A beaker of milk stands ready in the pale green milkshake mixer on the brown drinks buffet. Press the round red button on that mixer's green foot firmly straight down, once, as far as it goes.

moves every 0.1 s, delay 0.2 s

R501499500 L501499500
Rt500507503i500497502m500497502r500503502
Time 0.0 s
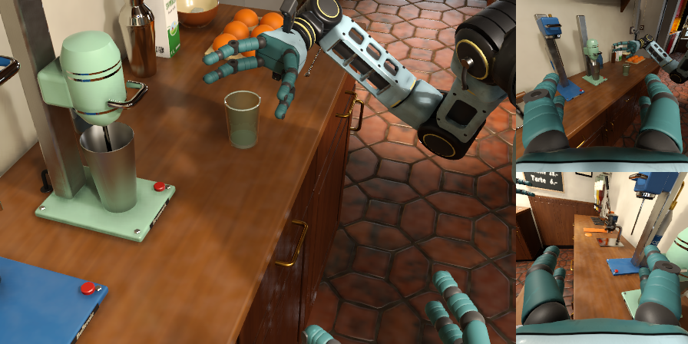C540 R497616442445511417417486553112t519434631i519566631m481566631r481434631e588650462 L528603324453508588588507547112t519566631i519434631m481434631r481566631e621635272

Rt500532509i500484506m500484506r500516506
Rt500561506i500465509m500465509r500535509 L502500500
Rt500580492i500456508m500456508r500544508
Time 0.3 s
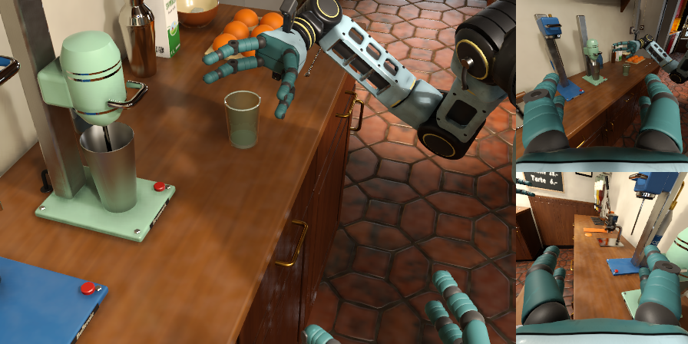C540 R497615442445511417417486553112t519435632i519566631m481566631r481434631e587650462 L528603324453508588588507547112t519566631i519434631m481434631r481566631e621635272

Rt500575477i500458504m500458504r500542504
Rt500546480i500471500m500471500r500529500
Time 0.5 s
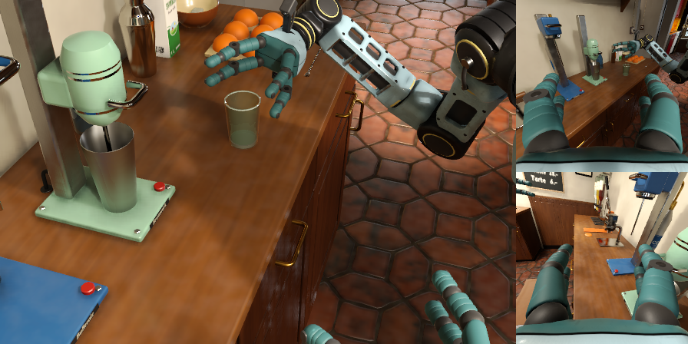C540 R497615442445511417417486553076t519461639i519554636m481554636r481446636e587650462 L528603324453508588588507547112t519566631i519434631m481434631r481566631e621635272

Rt500521487i500493500m500491500r500509500
Rt499514491i500488499m500501500r500499500
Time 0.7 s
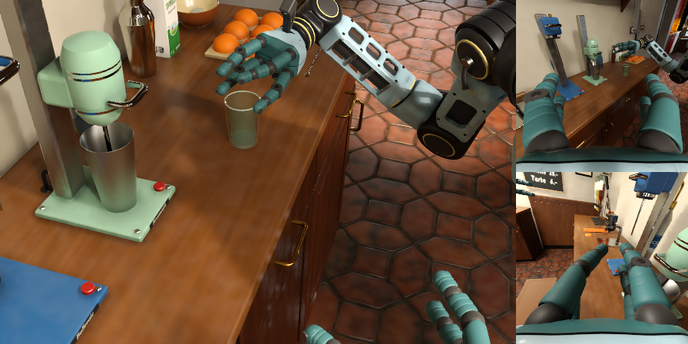C540 R497615442445511417417486553000t519513632i519527641m481527641r481473641e587650462 L528603324453508588588507547112t519566631i519434631m481434631r481566631e621635272

Rt496505495i500484494m500497495r500503495
Rt488491501i500481482m500492482r500508482
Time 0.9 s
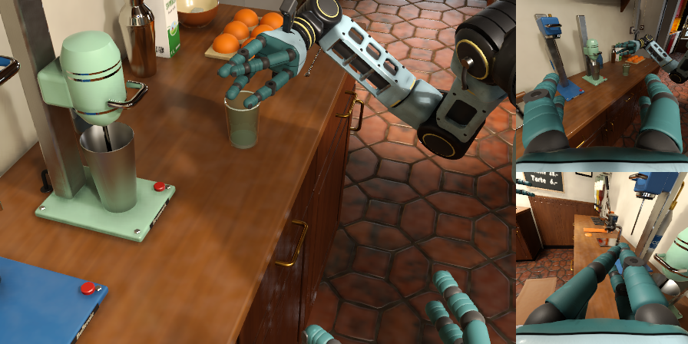C540 R497615442445511417417486553000t519519629i519530641m481516641r481484641e587650462 L528603324453508588588507547112t519566631i519434631m481434631r481566631e621635272

Rt486483503i500483472m500495470r500505470
Rt487483502i500484469m500500471r500500471
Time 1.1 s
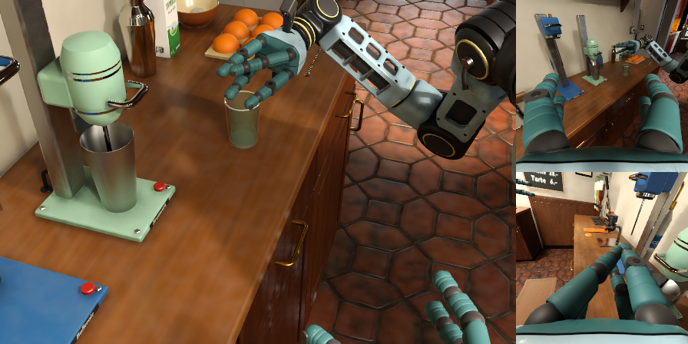C540 R497615442445511417417486553000t518521628i519531641m481517641r481483641e587650462 L528603324453508588588507547112t519566631i519434631m481434631r481566631e621635272

Rt494488501i500493476
Rt496492501i500500489
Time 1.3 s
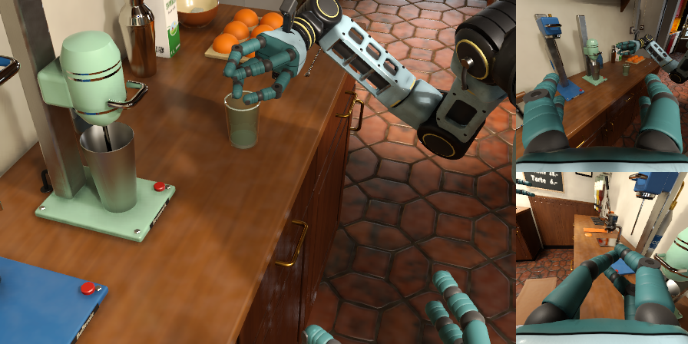C540 R497615442445511417417486553000t512517629i519525636m481510634r481490634e587650462 L528603324453508588588507547112t519566631i519434631m481434631r481566631e621635272

Rt498496501i500503497m500503497r500497497
Rt499499500i500500497m500502497r500498497
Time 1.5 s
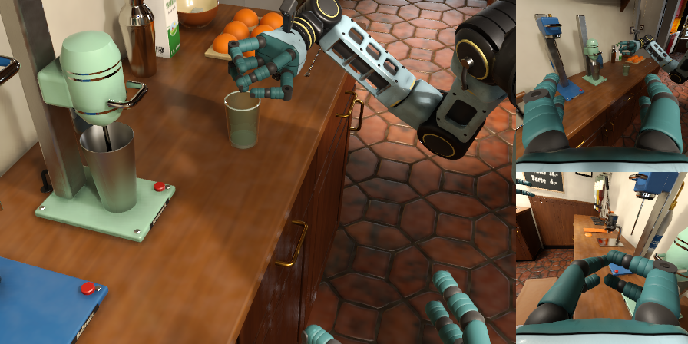C540 R497615442445511417417486553000t503504631i519513613m481511612r481489612e587650462 L528603324453508588588507547112t519566631i519434631m481434631r481566631e621635272

R500504503501502499500t499500500m500501497r500499497
R497512508502505496500i500498497m500500497r500500497
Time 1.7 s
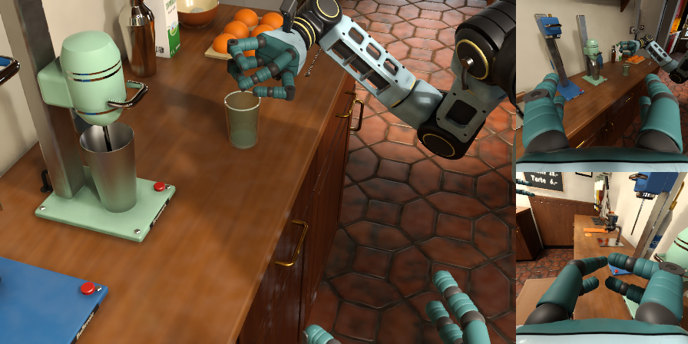C540 R497615442445511417417486553000t502500631i519515609m481512609r481488609e587650462 L528603324453508588588507547112t519566631i519434631m481434631r481566631e621635272

R492521515503510493500t499500501i500498498
R489530521505513489500
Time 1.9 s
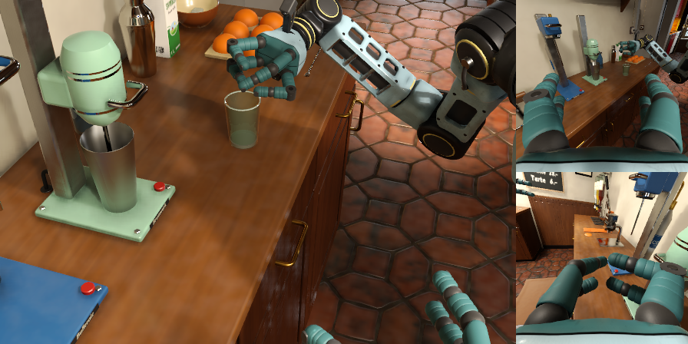C540 R497616442445511417417486554000t502500631i519514608m481513608r481487608e588650462 L528603324453508588588507547112t519566631i519434631m481434631r481566631e621635272

R486535525506516488500i500499499
R485537526506517487500
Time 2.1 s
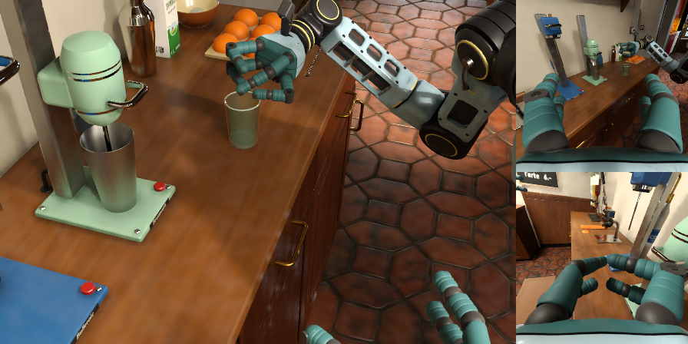C540 R496619444441514420419488557000t502500632i519514607m481513606r481487606e589649462 L528603324453508588588507547112t519566631i519434631m481434631r481566631e621635272

R484538526506517487500
R484538525506517486500
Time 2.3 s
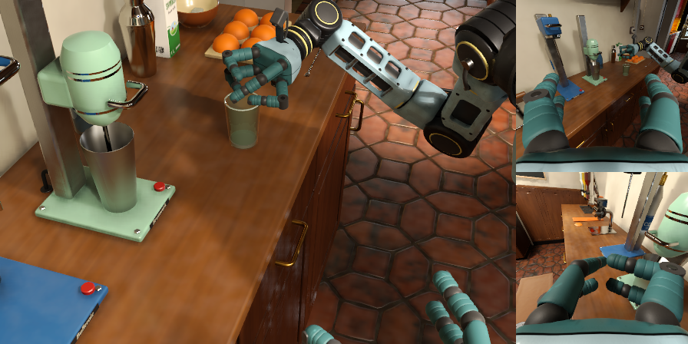C540 R493625448436521426424492564000t501500632i519513606m481513606r481487606e591649463 L528603324453508588588507547112t519566631i519434631m481434631r481566631e621635272

R484538524506518486500
R484538523507518486500
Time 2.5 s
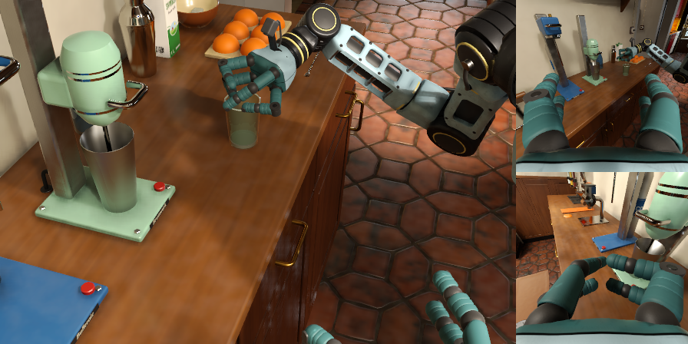C540 R491630452432527432428494569000t501500632i519513606m481513606r481487606e592648463 L528603324453508588588507547112t519566631i519434631m481434631r481566631e621635272

R483539523507518487500
R482539522507517487500
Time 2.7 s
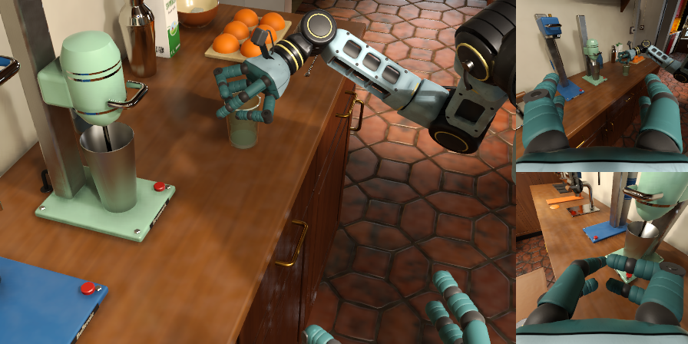C540 R487639457428537442437499577000t501500632i519513606m481513606r481487606e592648464 L528603324453508588588507547112t519566631i519434631m481434631r481566631e621635272

R481540520507518487500
R480540518507518487500
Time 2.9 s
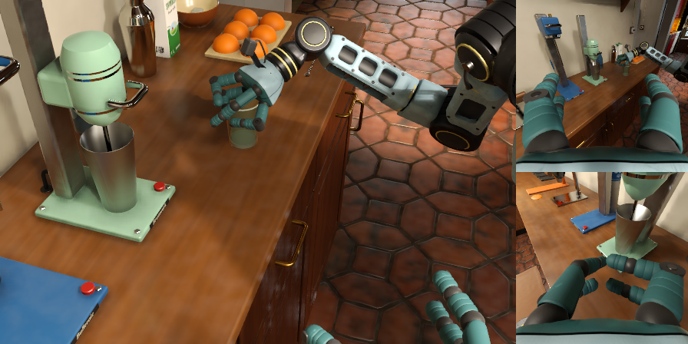C540 R483646462425545451445500584000t501500632i519513606m481513606r481487606e592647465 L528603324453508588588507547112t519566631i519434631m481434631r481566631e621635272

R482537513506516488500
R484532508505514490500
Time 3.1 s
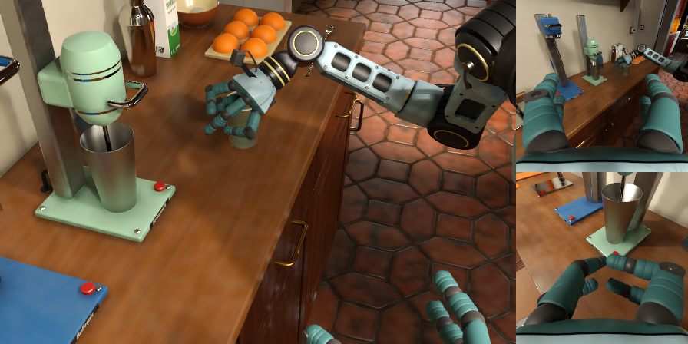C540 R480653465425552460454501589000t501500632i519513606m481513606r481487606e591647465 L528603324453508588588507547112t519566631i519434631m481434631r481566631e621635272

R489521503504510493500
R494511501
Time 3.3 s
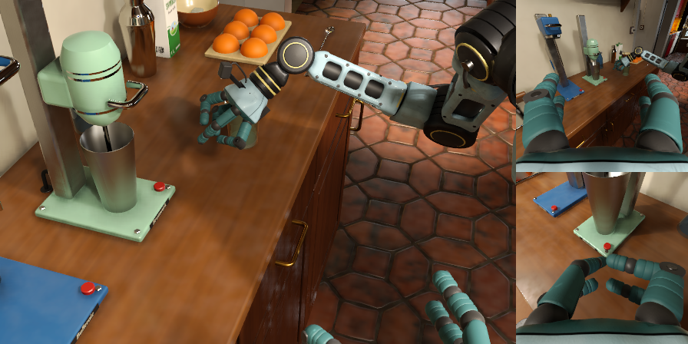C540 R476661468425559469463501593000t501500632i519513606m481513606r481487606e589647466 L528603324453508588588507547112t519566631i519434631m481434631r481566631e621635272

hold
hold
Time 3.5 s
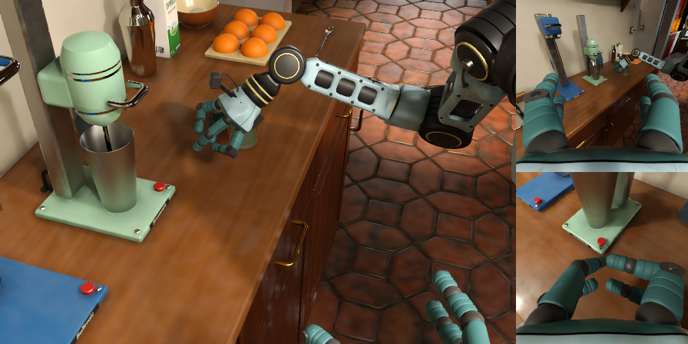C540 R474666469427564476469500595000t501500632i519513606m481513606r481487606e587647466 L528603324453508588588507547112t519566631i519434631m481434631r481566631e621635272

hold
hold
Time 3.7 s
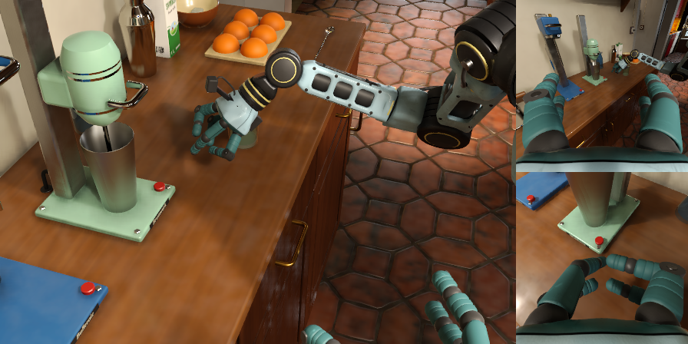C540 R473666469427565478471500596000t501500632i519513606m481513606r481487606e586647465 L528603324453508588588507547112t519566631i519434631m481434631r481566631e621635272

hold
hold
R502499500
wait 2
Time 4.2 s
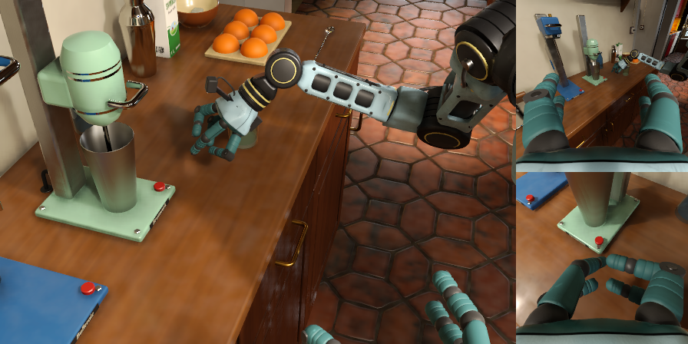C540 R473667469427565478471500596000t501500632i519513606m481513606r481487606e586647465 L528603324453508588588507547112t519566631i519434631m481434631r481566631e621635272

hold
R491501495
R481503491
R471505488
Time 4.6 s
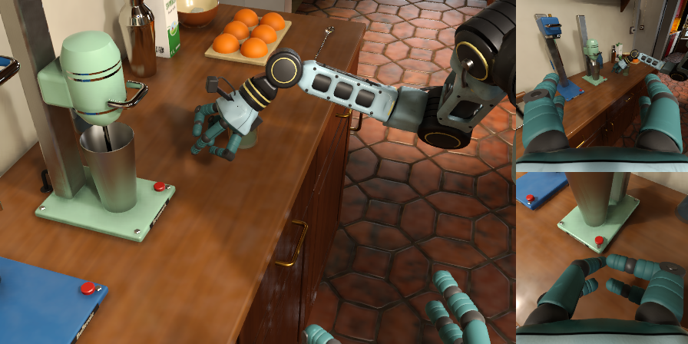C540 R473666469427565478471500596000t501500632i519513606m481513606r481487606e586647465 L528603324453508588588507547112t519566631i519434631m481434631r481566631e621635272

R468508487
R468514487500501500500
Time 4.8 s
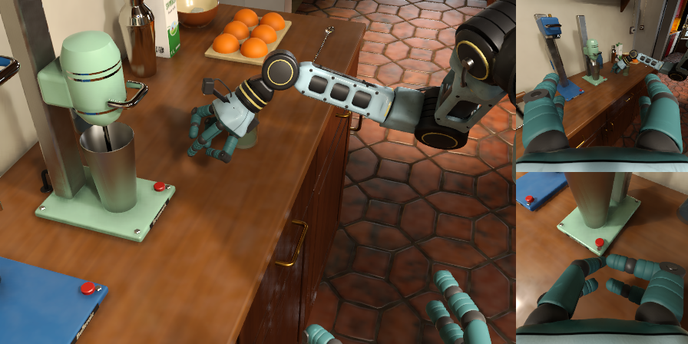C540 R470667468427565478471500596000t501500632i519513606m481513606r481487606e584648465 L528603324453508588588507547112t519566631i519434631m481434631r481566631e621635272

R472519488
R480521492
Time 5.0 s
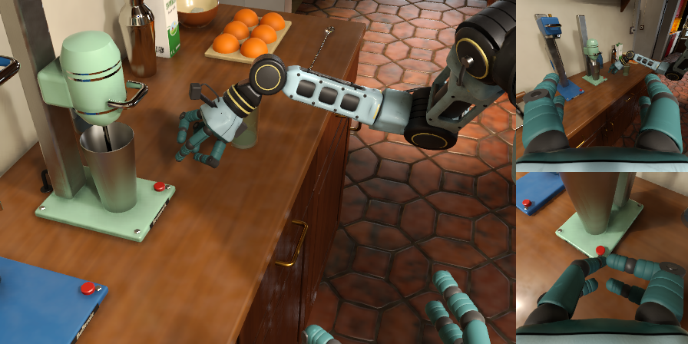C540 R464669466427565478471500596000t501500632i519513606m481513606r481487606e579648465 L528603324453508588588507547112t519566631i519434631m481434631r481566631e621635272

R489520495
R496517497
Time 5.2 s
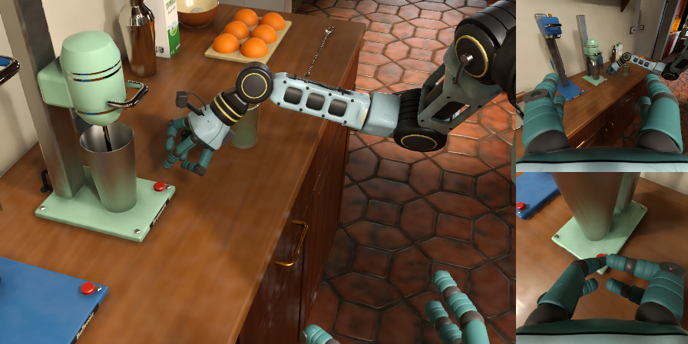C540 R460671464427565478471500596000t501500632i519513606m481513606r481487606e574648464 L528603324453508588588507547112t519566631i519434631m481434631r481566631e621635272

R499514499500500500500
R501512499
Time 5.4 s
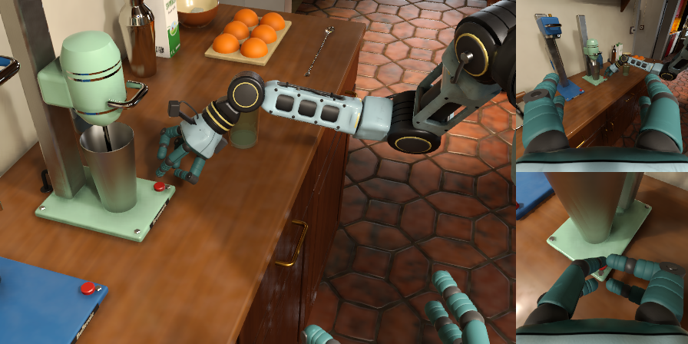C540 R456675463427565478471500596000t501500632i519513606m481513606r481487606e572648463 L528603324453508588588507547112t519566631i519434631m481434631r481566631e621635272

R501511500
R501509500
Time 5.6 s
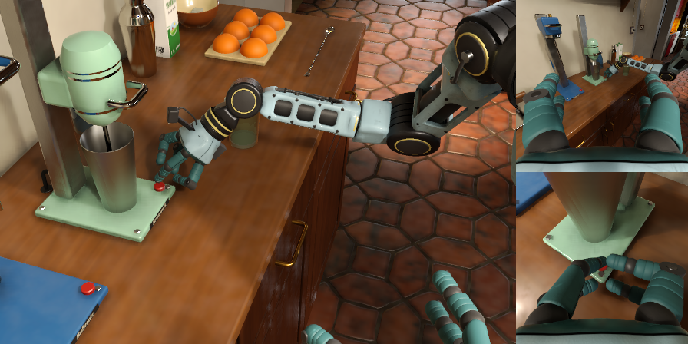C540 R456678462427565478471500596000t501500632i519513606m481513606r481487606e571649462 L528603324453508588588507547112t519566631i519434631m481434631r481566631e621635272

R501508500
hold
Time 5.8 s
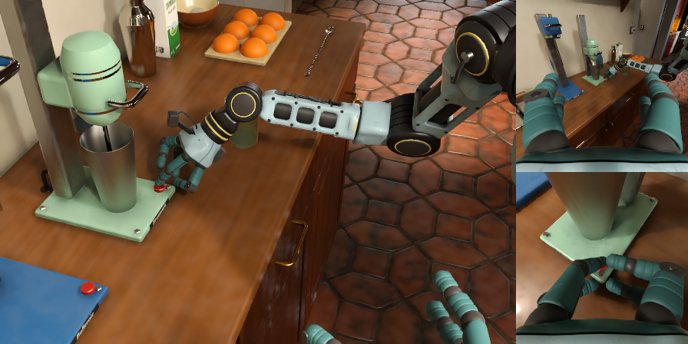C540 R456680462427565478471500596000t501501632i519513606m481513606r481487606e571649461 L528603324453508588588507547112t519566631i519434631m481434631r481566631e621635272

hold
Rt498498500
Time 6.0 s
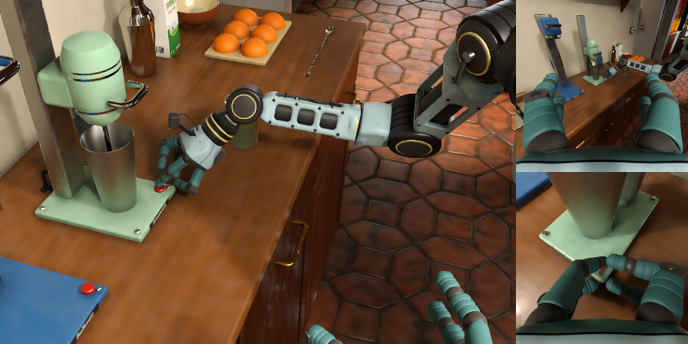C540 R456681462427565478471500596000t502502632i519513606m481513606r481487606e571649461 L528603323453507588588507547112t519566631i519434631m481434631r481566631e621635272

Rt498497500
hold
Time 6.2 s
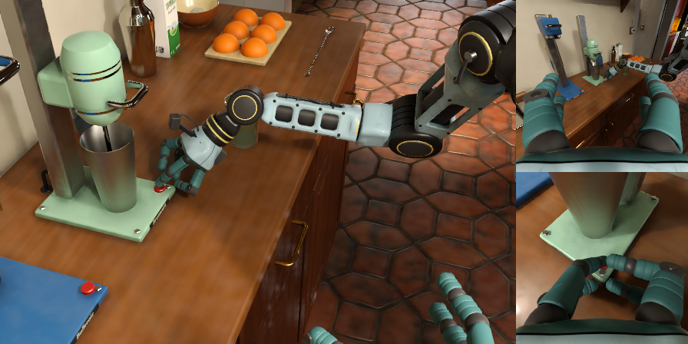C540 R456681462427564478471500596000t502502632i519513606m481513606r481487606e571649461 L528603323453507588588507547112t519566631i519434631m481434631r481566631e621635272

Rt498496500
R500501501t497496500
R500493501t497497500
R502480502t497498500
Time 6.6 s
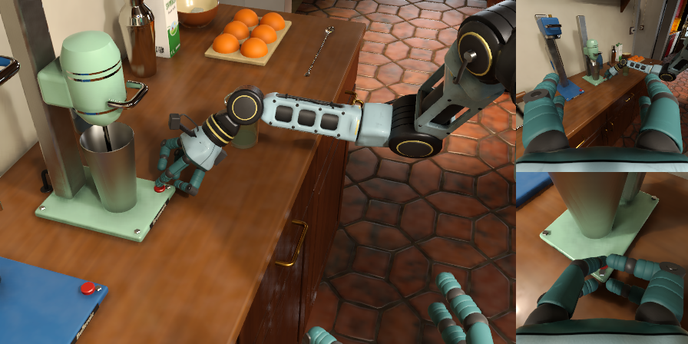C540 R456681462427564478471500596000t503502632i519513606m481513606r481487606e571649461 L528603323453507588588507547112t519566631i519434631m481434631r481566631e621635272

R507466503t498498500
R516458504t498499500
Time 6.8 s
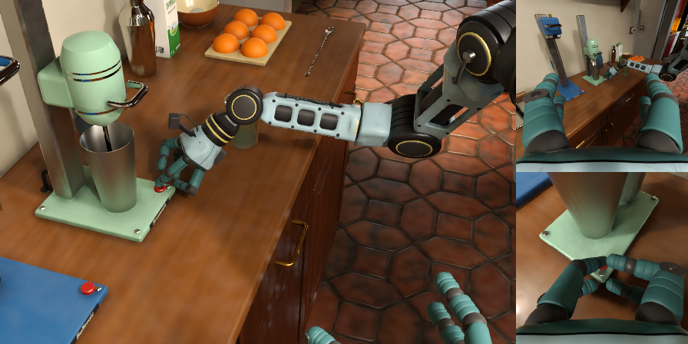C540 R456681462427565478471500596000t501501632i519513606m481513606r481487606e571649461 L528603323453508588588507547112t519566631i519434631m481434631r481566631e621635272

R526456506t499500500e518494514 L503499499
R532459508t500501500
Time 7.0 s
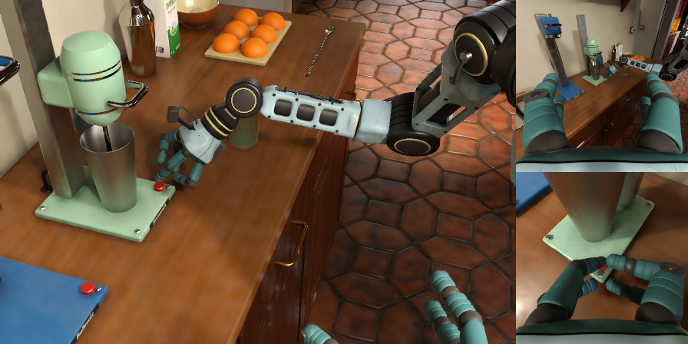C540 R456676463427565478472500596000t501499632i519513606m481513606r481487606e572648462 L527603324453508588588506547112t519566631i519434631m481434631r481566631e621635272

R533466509
R530474509
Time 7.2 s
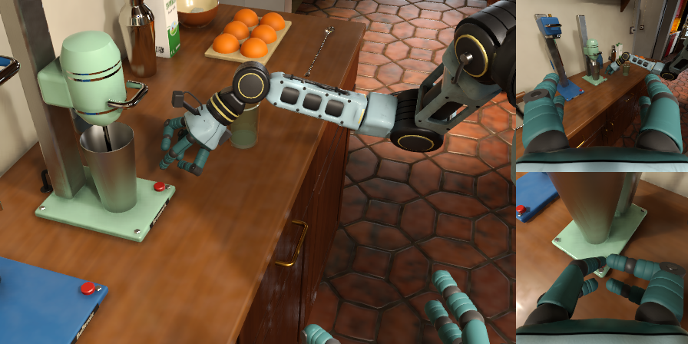C540 R459670464427565478472500596000t501499633i519513606m481513606r481487606e575648465 L528603324453508588588507547112t519566631i519434631m481434631r481566631e621635272

R525481507
R517487505
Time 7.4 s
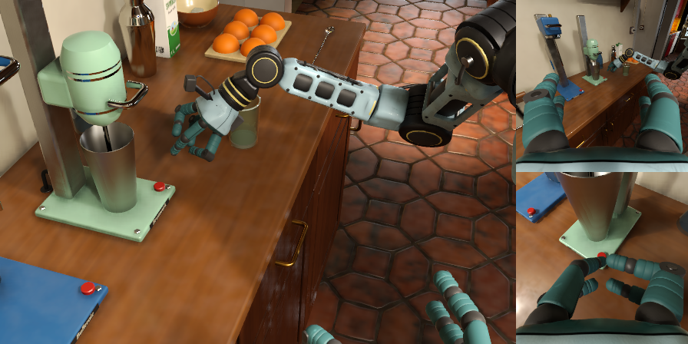C540 R466662465427565479472500596000t501500633i519513606m481513606r481487606e579647467 L528603324453508588588507547112t519566631i519434631m481434631r481566631e621635272

R510493502
hold
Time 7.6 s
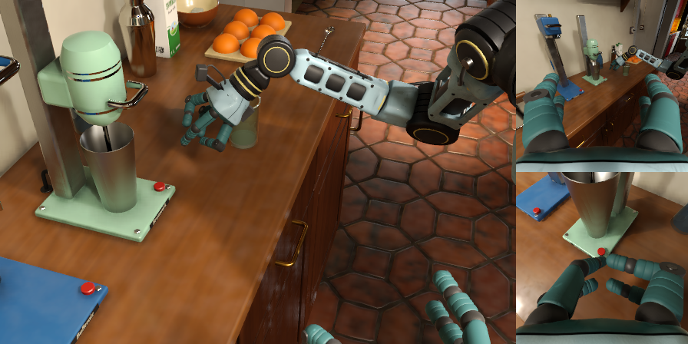C540 R469659467427565479472500596000t501500633i519513606m481513606r481487606e582646467 L528603324453508588588507547112t519566631i519434631m481434631r481566631e621635272

hold
hold
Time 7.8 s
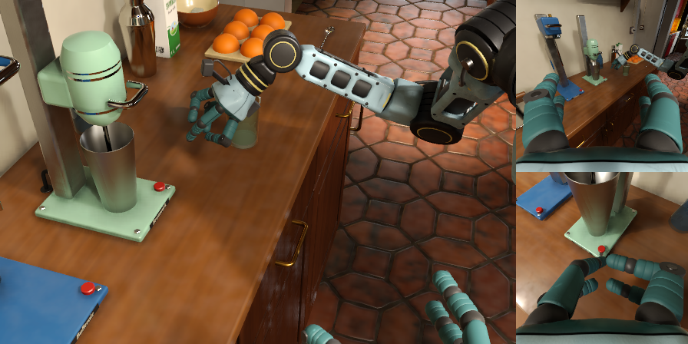C540 R472657468427565478472500596000t501500632i519513606m481513606r481487606e584646467 L528603324453508588588507547112t519566631i519434631m481434631r481566631e621635272

hold
hold
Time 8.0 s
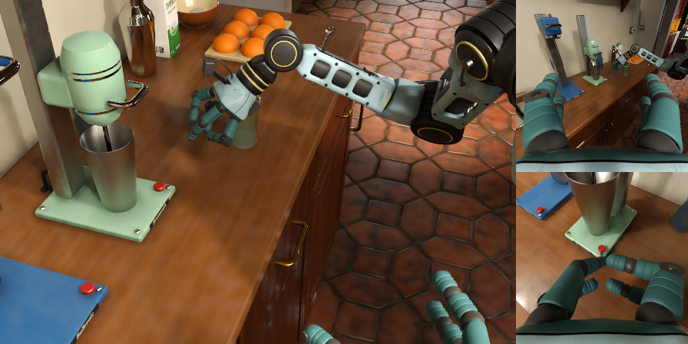C540 R472657468427565478471500596000t501500633i519513606m481513606r481487606e584646467 L528603324453508588588507547112t519566631i519434631m481434631r481566631e621635272

hold
hold
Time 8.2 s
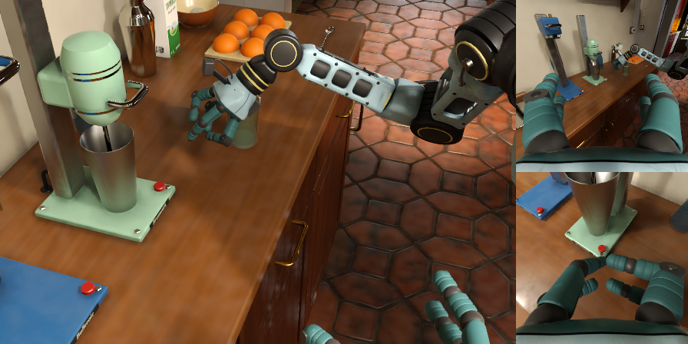C540 R472657468427565478471500596000t501500633i519513606m481513606r481487606e584646467 L528603324453508588588507547112t519566631i519434631m481434631r481566631e621635272

hold
hold
